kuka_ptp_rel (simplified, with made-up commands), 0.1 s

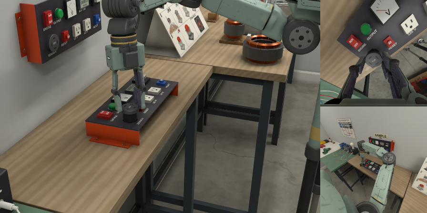R joints -16 110 -91 79 -64 88 130, 513 509 95, -11 8 -99, -56 -83 0, 44. Torso joints 620. Camera -55 1325 578, 45 -77 -45, -86 -51 0

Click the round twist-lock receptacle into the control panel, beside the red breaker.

PTP_REL {A1 0.00, A2 -0.14, A3 -0.12, A4 0.19, A5 -0.12, A6 -0.21, A7 0.12}
GRIP(33.1)
